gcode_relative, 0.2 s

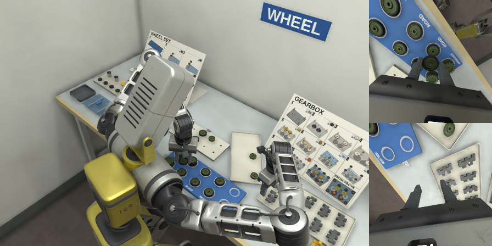R 416 -265 121, 0 0 -100, 100 5 0, 48. L 259 56 89, 1 0 -100, -71 70 0, 39. Base. Camera -215 -588 1045, 44 59 -68, 80 -60 0

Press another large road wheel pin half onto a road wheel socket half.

T2 G91 G1 X-9.8 Y-3.1 Z-13.4 A0.0 B0.0 C0.0 S0.2
